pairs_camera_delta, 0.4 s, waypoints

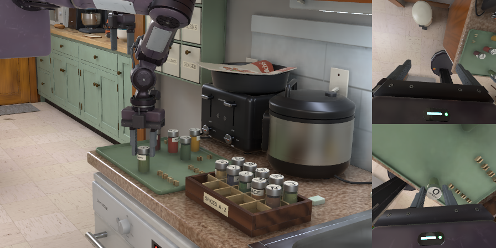R -118 76 1528, -1 97 25, 97 7 -23, 41. L -221 -260 1907, -2 97 25, 55 22 -80, 110. Base. Camera 527, 1 -97 -25

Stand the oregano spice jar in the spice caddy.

R: position x=+0 y=+1 z=+0 rotation rx=+0.1 ry=+0.0 rz=+0.0 grip=-19 | L: position x=+0 y=+0 z=+0 | base forward=+0 left=+0 turn_left=+0.0
